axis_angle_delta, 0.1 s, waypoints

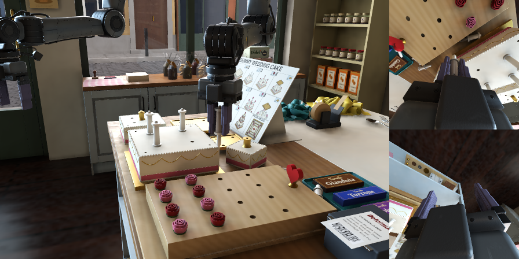R 508 -332 946, 0 0 -100, 0 -100 0, 94. L 392 282 929, 1 0 -100, 2 -100 0, 23. Base. Camera 1091 589 1182, -84 -45 -32, -47 88 0

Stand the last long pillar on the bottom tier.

right position: 0.0 0.0 0.0
left position: -3.4 -6.8 1.3; rotation: 0.08 0.98 -0.19 0.6; gripper: 0.1
base: 0.0 0.0 0.0
